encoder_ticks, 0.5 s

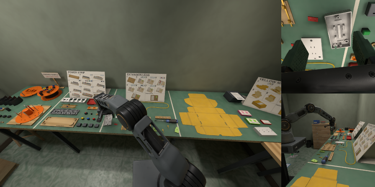R joints -43 53 66 0 63 40, 484 398 120, -1 -1 -100, -6 100 -1, 84. Torso joints 508. Base. Camera 25 162 745, 75 -4 -66, -6 -100 0
1556,2645,2794,2045,2763,2501,84,508,0,0,2048

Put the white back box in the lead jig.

1537,2716,2684,2047,2796,2518,84,508,0,0,2048
